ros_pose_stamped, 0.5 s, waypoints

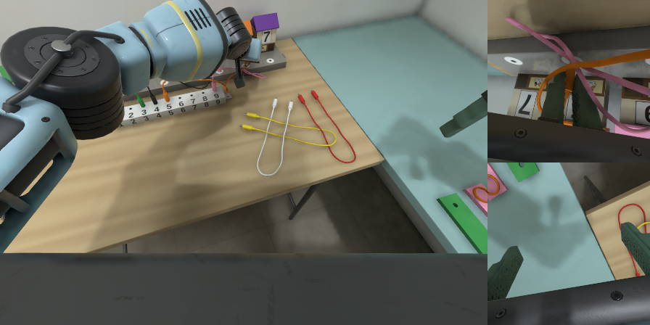R 428 -391 185, 8 1 -100, -7 100 1, 110. L 801 -3 56, 69 -15 -71, 21 98 0, 10. Base. Head 0 60. Camera 213 0 443, 50 0 -87, 0 -100 0
right_pose: {position: {x: 0.4276, y: -0.3910, z: 0.1848}, orientation: {x: -0.037, y: 0.999, z: 0.004, w: 0.038}}
right_gripper: {position: 0.1100}
left_pose: {position: {x: 0.8015, y: -0.0027, z: 0.0564}, orientation: {x: 0.097, y: 0.919, z: -0.042, w: 0.381}}
left_gripper: {position: 0.0098}
base: {forward: 0.0000, left: 0.0000, turn_left: 0.000}
head: {pan: 0.001, tilt: 1.052}

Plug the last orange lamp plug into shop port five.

right_pose: {position: {x: 0.4278, y: -0.3909, z: 0.1848}, orientation: {x: -0.037, y: 0.999, z: 0.004, w: 0.038}}
left_pose: {position: {x: 0.8011, y: -0.0019, z: 0.0475}, orientation: {x: 0.097, y: 0.919, z: -0.042, w: 0.381}}
left_gripper: {position: 0.0000}
base: {forward: 0.0001, left: 0.0000, turn_left: 0.000}
head: {pan: -0.002, tilt: 1.051}
